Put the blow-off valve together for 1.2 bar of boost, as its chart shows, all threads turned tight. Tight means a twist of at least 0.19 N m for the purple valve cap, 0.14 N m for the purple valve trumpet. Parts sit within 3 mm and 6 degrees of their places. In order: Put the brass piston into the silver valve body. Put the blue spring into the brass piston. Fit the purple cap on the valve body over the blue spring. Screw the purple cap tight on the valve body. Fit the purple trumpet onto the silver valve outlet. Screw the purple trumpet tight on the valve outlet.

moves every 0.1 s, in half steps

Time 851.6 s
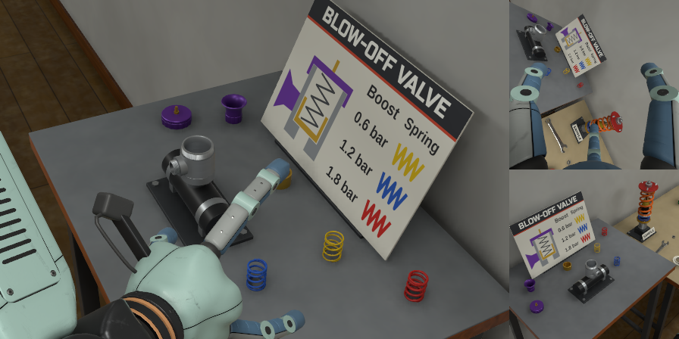C539 R503616368545529584588470463142t500418647i571541647m429541647e427553372

hold
B500501500
B501505500
B502511500
B503516500
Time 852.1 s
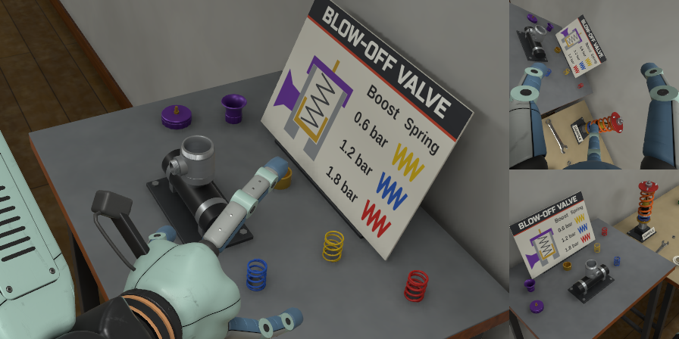C539 R502616369545528585588470463142t500418647i571541647m429541647e427553374

B504521501
B504525501
B505529501
B506531500
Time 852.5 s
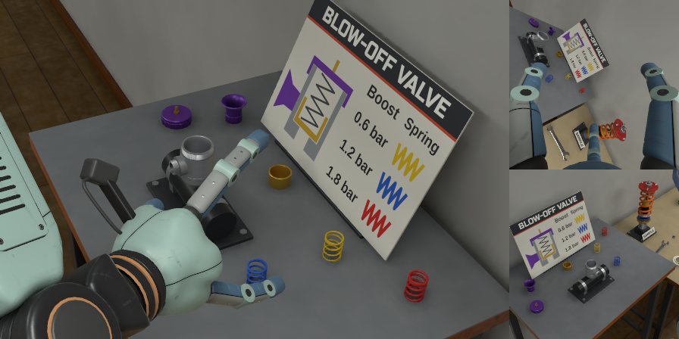C539 R498616379545529585588470463142t500418647i571541647m429541647e423553384

B506534500
B506535501
B507537501
B507537501
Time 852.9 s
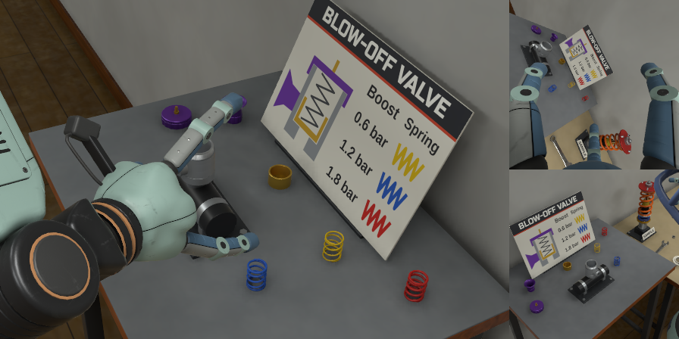C539 R492616394545529585588470463142t500418647i571541647m429541647e417553398

B506536500
B506534500
B506532501
B505529501
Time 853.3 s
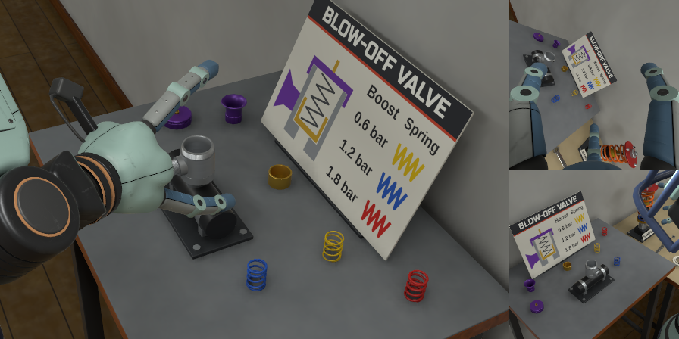C539 R487616407545529585588470463142t500418647i571541647m429541647e411553412

B505526501
B504522500
B503517500
B502513500
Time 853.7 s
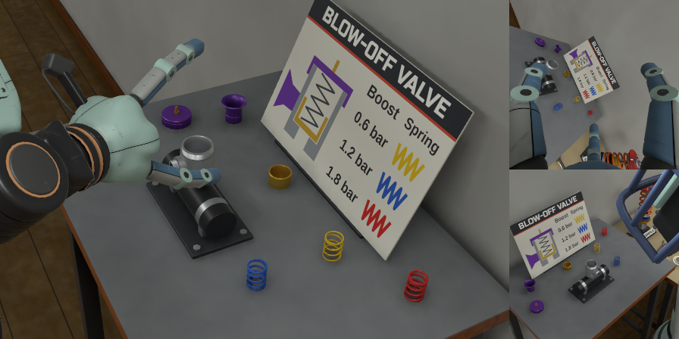C539 R482616418545529585588470464142t500418647i571541647m429541647e407553421

B501508500
hold
hold
hold
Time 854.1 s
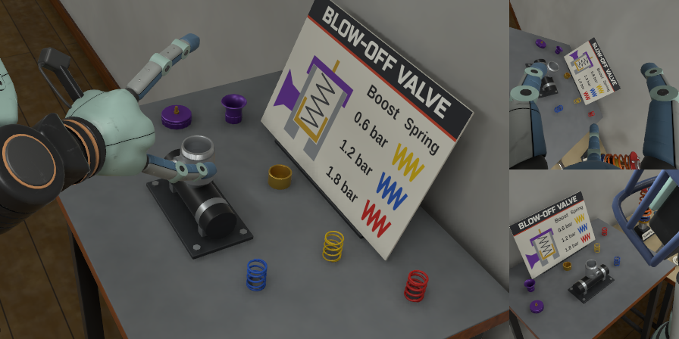C539 R481616420545529585588470464142t500418647i571541647m429541647e406553423

hold
hold
R509502522493494498500t500508500i493496500m507496500
R521506544484490494500t500512500i490494500m510494500
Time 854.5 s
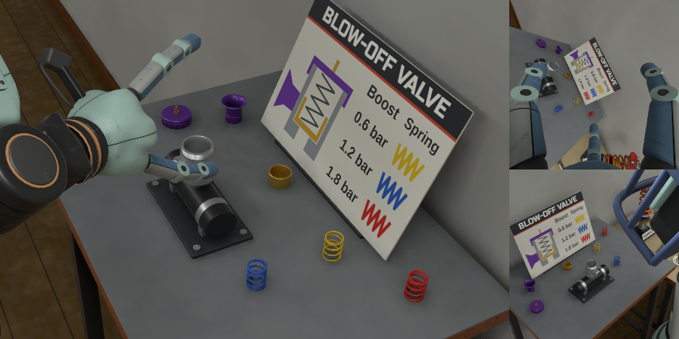C539 R482617421543530585589469466142t500420647i569540647m431540647e406553424

R529512564477486492500t500511500i490495500m510495500
R533520576472482491500t500508499i491495499m509495499
R534528580470480490500t500506500i491495500m509495500
R535534577470482490500t500505500i491494500m509494500
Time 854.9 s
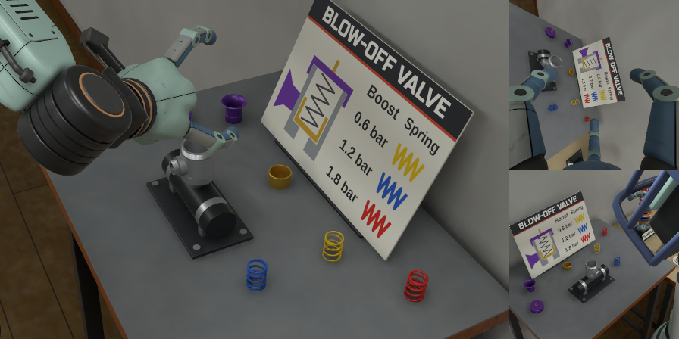C539 R489621437535544583590458484114t500434647i556532647m444532647e403552428

R535538575470482490500t500506500i490494500m510494500
R532542574470480490500t500507500i490494500m510494500
R532548574470480490500t500508500i490494500m510494500
R532550572470482490500t500508500i490494500m510494500
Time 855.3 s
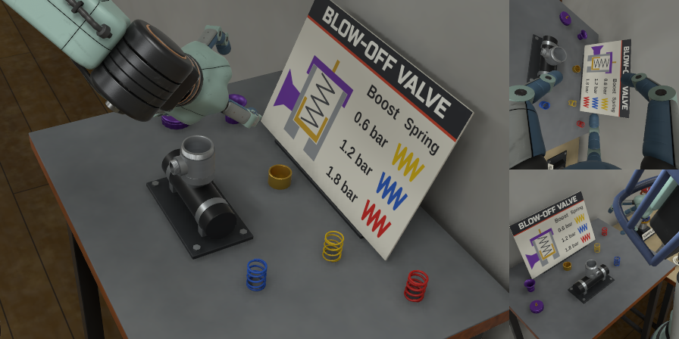C539 R495629451528558577587452505094t500440647i546526647m454526647e406553429

R531552570470482490500t500508500i491495500m510495500
R531554568472480490500t500508500i496498500m504498500
R531556568472480490500t500508500i496498500m504498500
R530560566470480490500t500507500i499500500m501499500
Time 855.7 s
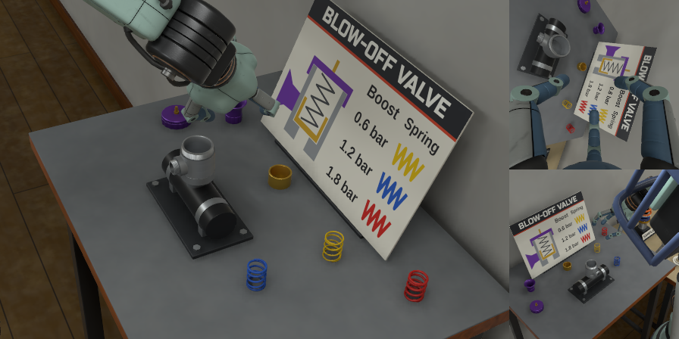C539 R503643468521573565580449531073t500452647i537521647m464521647e413555430

R527562563470482490500t500506499i489494498m511494498
R527562563470482490500t500504500i499499500m501499500
R526564561470480490500t500505500i494497499m505497499
R526566559470480490500t500503500i504502500m496502500
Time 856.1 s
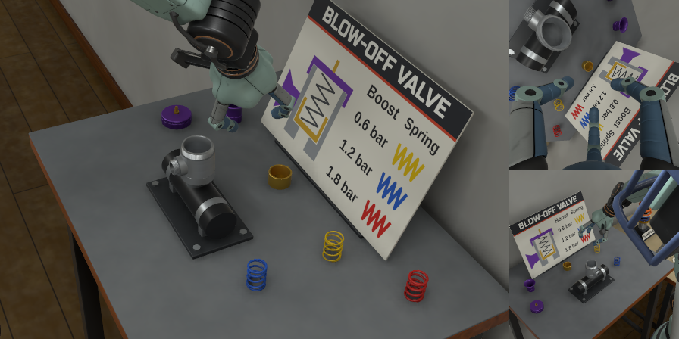C539 R508657481518585550570454554061t500458647i532518646m469518646e424559436

R523570558472482490500i503502500m497502500
R523570558471482488500
R522572554469480488500
R522572552470480490500
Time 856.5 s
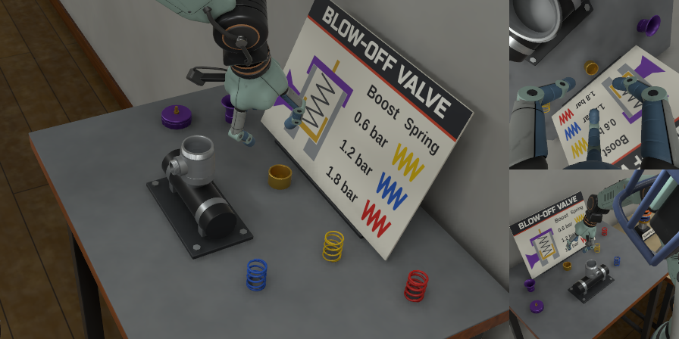C539 R514673493519593532557463573063t500460646i534520646m466520646e435566446

R520572548472482490500
R517570543474484491500
R513556531481486493500
R508540521486490494500
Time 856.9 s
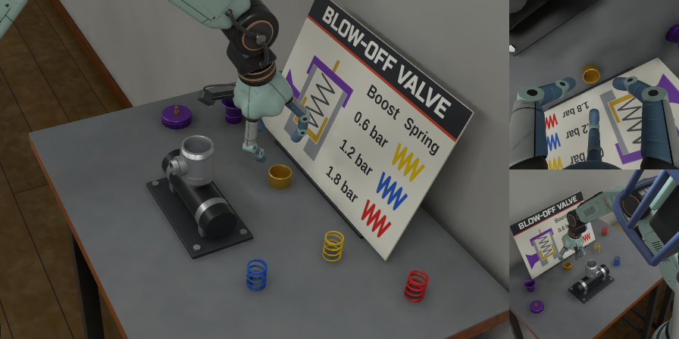C539 R518687502521596517545475586064t500460646i534520646m466520646e443576456

R505520509493494496500
R501506504498498499500
R500500500
hold
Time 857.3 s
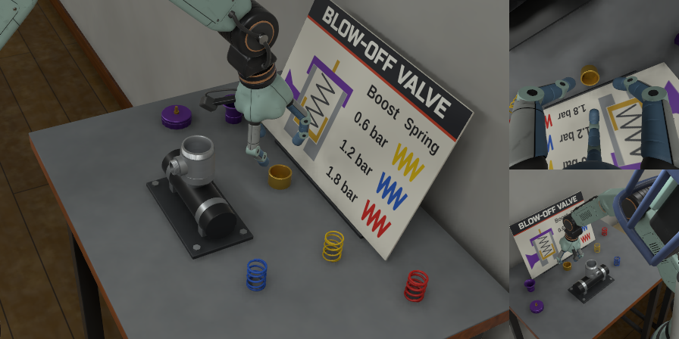C539 R518690503523596514543477587064t500460646i534520646m466520646e444577459

hold
hold
R508510500496504507500
R515522502493510512500
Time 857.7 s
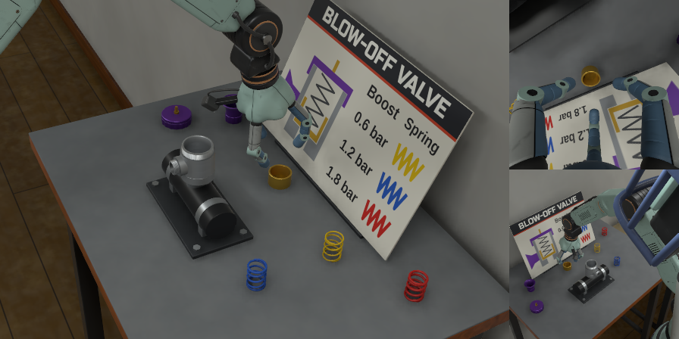C539 R519691503520597512546480587064t500460646i534520646m466520646e445579459

R520536504491516519500
R520542504488518524500
R516544504488516524500
R509542502489514520500
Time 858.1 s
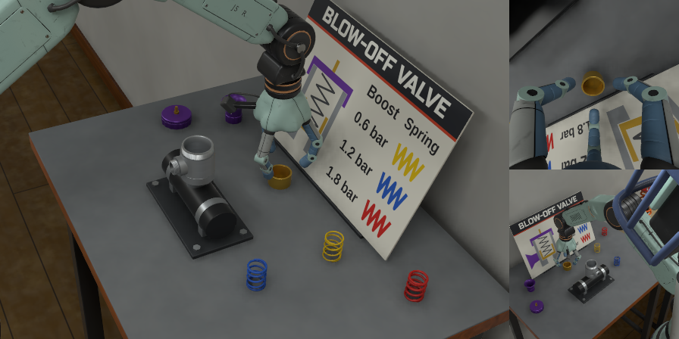C539 R522700504504600502558496581064t500460646i534520646m466520646e455591464

R504536501493508512500
R502532501497504505500
R500518500
R500506500
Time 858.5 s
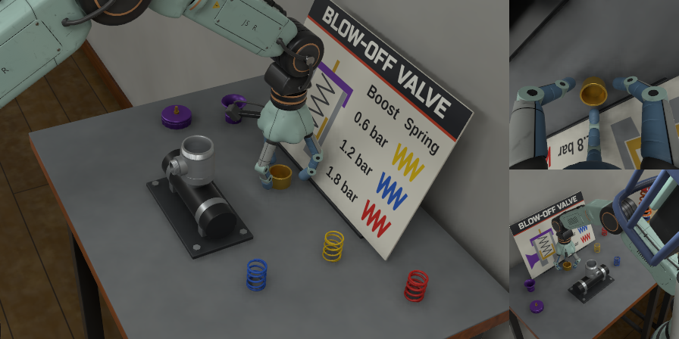C539 R523706504500600500561500580064t500460646i534520646m466520646e459598466

hold
hold
Rt500511500i490494500m510494500
R498500499
Rt500512500i490494500m510494500
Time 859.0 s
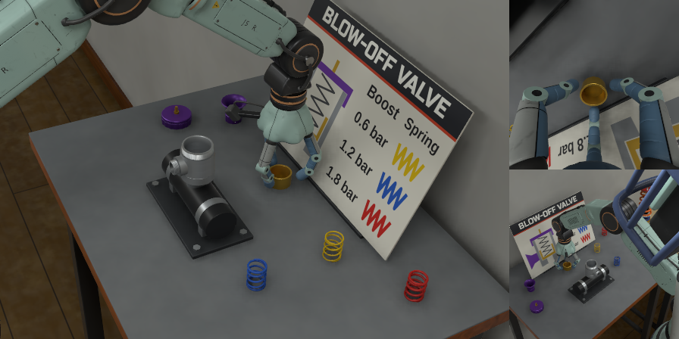C539 R523706504500600500560500580054t500466646i530518646m470517646e458598466

Rt500503499i496498499m504498499
Rt500511496i486492494m514492494
Rt500519492i477486488m523486488
Rt500524489i471483483m529483483
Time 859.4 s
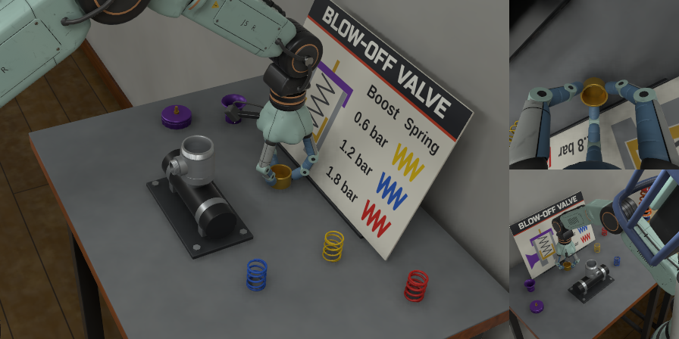C539 R522706504500600500560500580037t500473645i523513645m478513645e458598466

R500494500
R500472500500502500500m527485484
R499446498500506500500i473484484
R493420496500510500500
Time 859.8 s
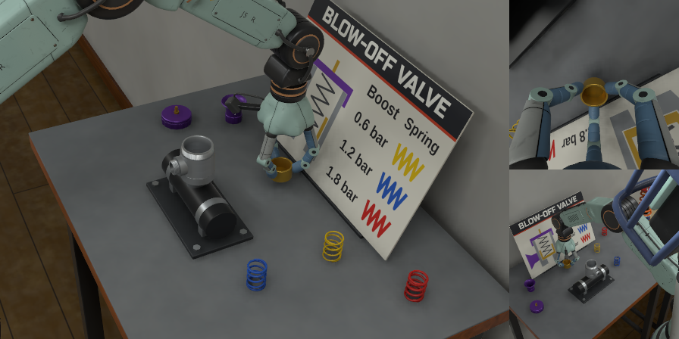C539 R522700504500600500562500578035t500474645i522513645m479512645e457595465

R485404492500514500500m526485484
R475398485500516500500
R464404475500516500500
R449412469500516500500
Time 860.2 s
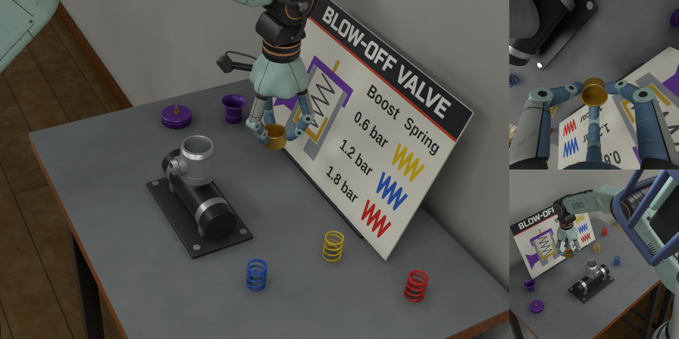C539 R518682501501600500569499572035t500474645i522513645m479512645e448581460

R437424462499516502500
R429438456499516502500
R423452452500516500500
R418470449500516500500
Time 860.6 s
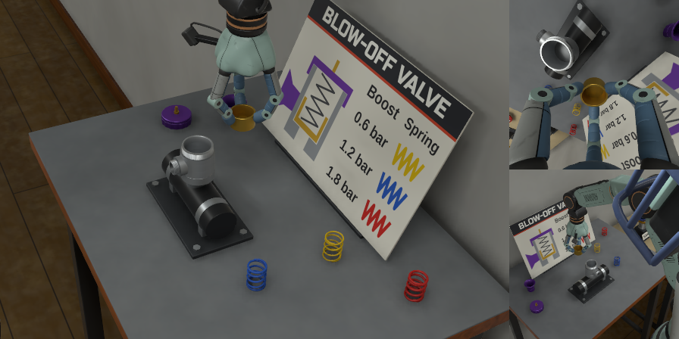C539 R504666493501600500578499563035t500474645i522513645m479512645e433567451

R419488451499514502500i474483484m526485485
R437502462499512502500
R459512475499508502500
R481512487
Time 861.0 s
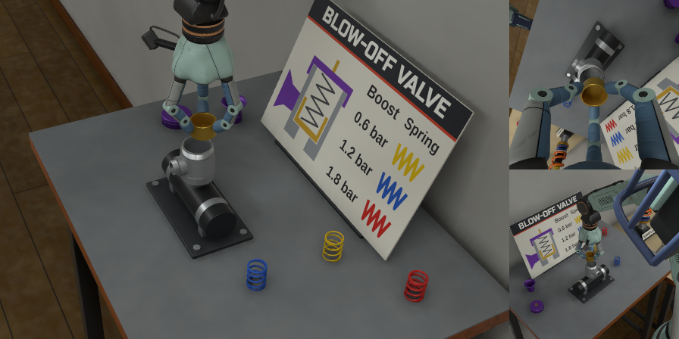C539 R488665483500600500584499555035t500474645i522513645m479512645e423560444

hold
R500500500
hold
R499500502
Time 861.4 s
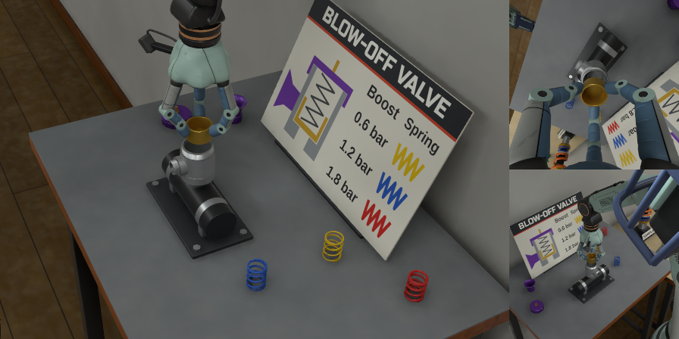C539 R488666482500600500584500555035t500474645i522513645m479512645e422560444

R497510503
R495518504501500498500
R495522504
R499522502
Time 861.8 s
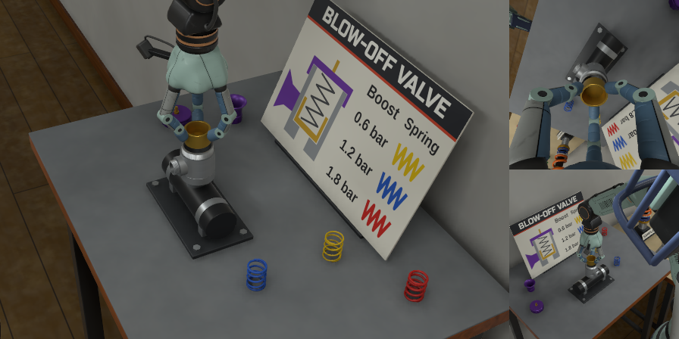C539 R487668483501600500584499555035t500474645i522513645m479512645e423560445

R501522502
R500520500
R498516501
hold
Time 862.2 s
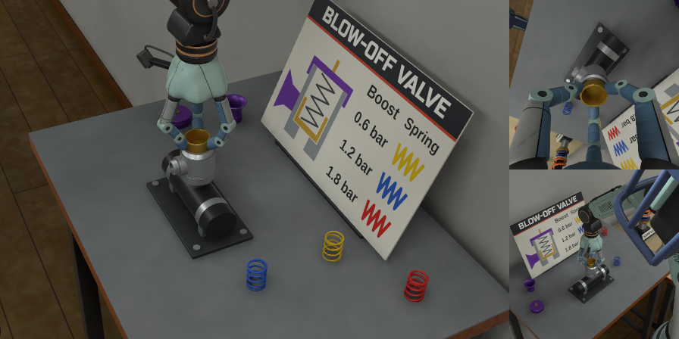C539 R487673483501600501584499555035t500474645i522513645m478512645e424561446

R500504500
hold
Rt500518492i480486489m521488489
Rt500506498i493495497m507496497
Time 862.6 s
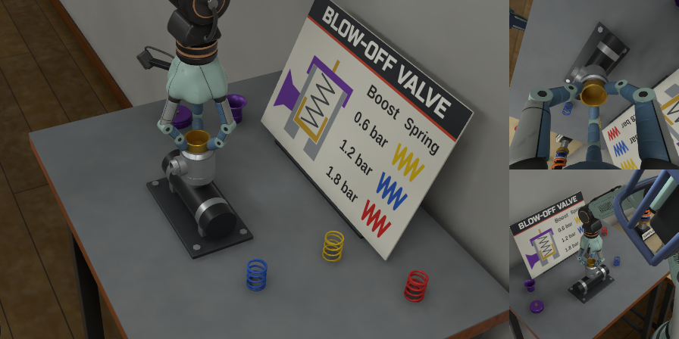C539 R487673483501600501584499555035t500474645i522513645m478512645e425561446

R501496502t500499500i501500500m499500500
R503474503501500498500t500497500i502501500m498501500
R508454506503500495500t500496500i504502500m496502500
R518454511508502485500t500483500i515509501m485510501
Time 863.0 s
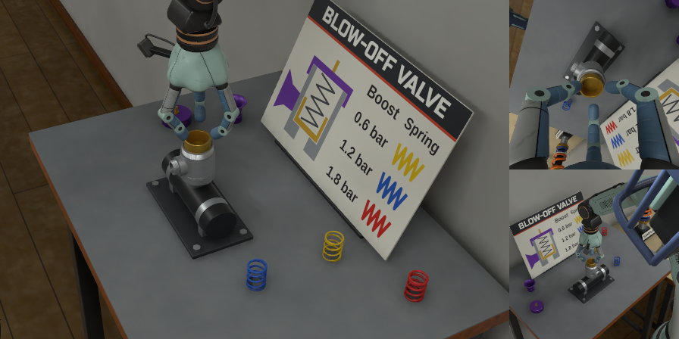C539 R488668484503600502584497555041t500470646i524514645m476513645e422560445

R533466519516504477500t500472500i525514501m475515501
R540474524519502472500t500465501i532519501m468519501
R540480524518502470500t500464500i534520500m466520500
R538482524519502472500t500475500i523514500
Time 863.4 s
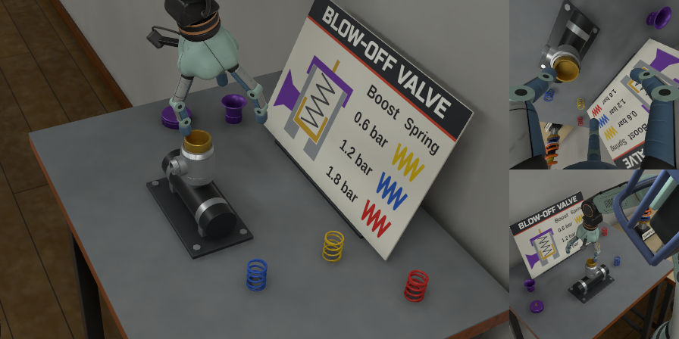C539 R497661489525596515581471550130t500426647i563536648m437536648e417557442

R535486521515502475500t500488500i513508499m487508499
R525502514511502482500t500496499
R513516509507502489500t500498500
R507522502t500499500
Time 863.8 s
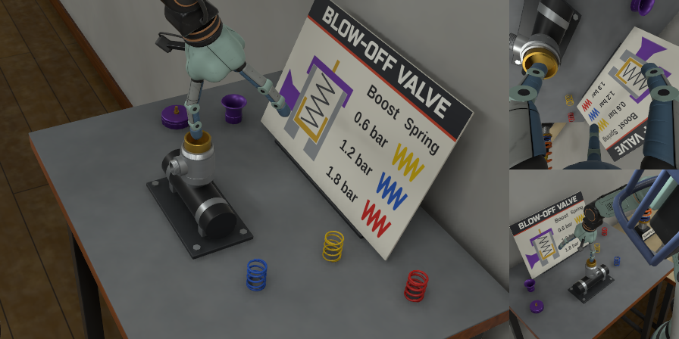C539 R502662492536591522578458547142t500418647i571541647m429541647e417557441

R502522501501500498500
R500522500
R500522500
R500524500
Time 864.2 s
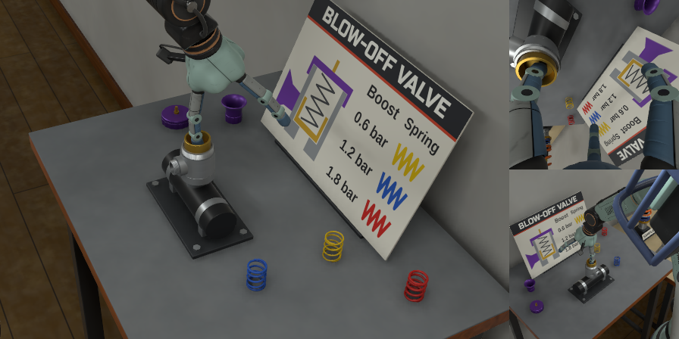C539 R503667492536591522578458546142t500418647i571541647m429541647e419558443

R500528500
R500534500
R500536500
R500536500t500499499
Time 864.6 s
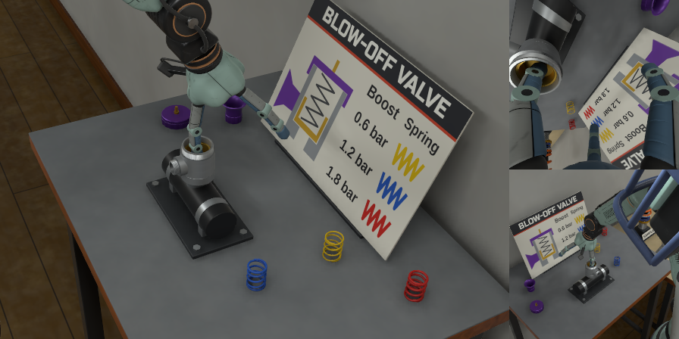C539 R503673492536591522578458547142t500418647i571541647m429541647e422560445

R498532501
R500522500
R500508500
R500488500
